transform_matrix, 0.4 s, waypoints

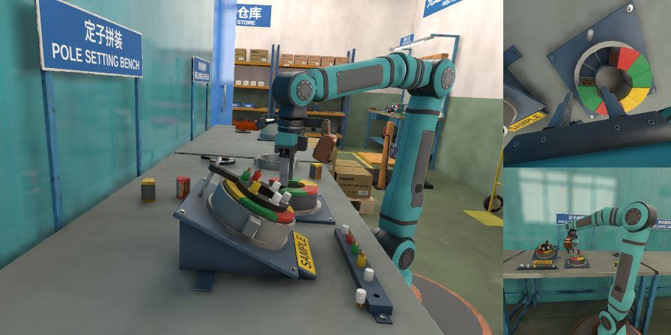R 353 382 97, 0 0 -100, 5 -100 0, 51. Base. Camera 139 1194 321, 35 -91 -23, -93 -37 6
matrix: 0.999 0.053 -0.005 0.353 0.053 -0.999 0.000 0.382 -0.005 0.000 -1.000 0.097; gripper: 0.051
base: 0.000 0.000 0.000

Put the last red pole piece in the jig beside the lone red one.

matrix: 0.982 -0.188 -0.007 0.433 -0.188 -0.982 0.002 0.388 -0.007 -0.001 -1.000 0.127
